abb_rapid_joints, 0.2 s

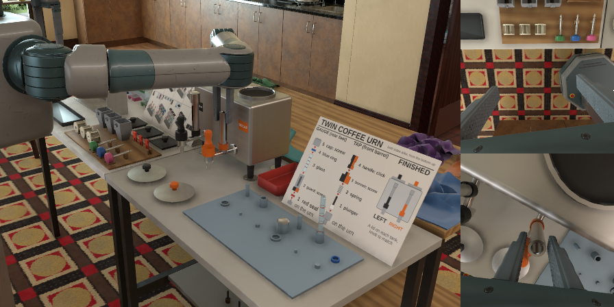R joints 87 28 -88 83 -93 90 -137, 686 -152 226, 0 0 -100, 21 -98 0, 35. L joints 125 80 -98 119 -71 110 -138, 420 473 431, 0 0 -100, 0 -100 0, 128. Torso joints 754. Base. Camera -402 -1267 790, 65 64 -41, 71 -71 1
T_ROB_R: MoveAbsJ [86.6,28.0,-87.8,83.3,-93.3,90.1,-136.8], vmax, fine, tool0;
T_ROB_R: g_MoveTo 34.7;
T_ROB_L: MoveAbsJ [124.9,79.8,-97.9,118.5,-71.4,110.0,-138.4], vmax, fine, tool0;
T_ROB_L: g_MoveTo 128.0;
Set_torso [753.9];
Set_base [0.0,0.0,0.0];

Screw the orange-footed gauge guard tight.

T_ROB_R: MoveAbsJ [86.6,27.9,-87.8,83.1,-93.3,90.1,-137.0], vmax, fine, tool0;
T_ROB_R: g_MoveTo 3.9;
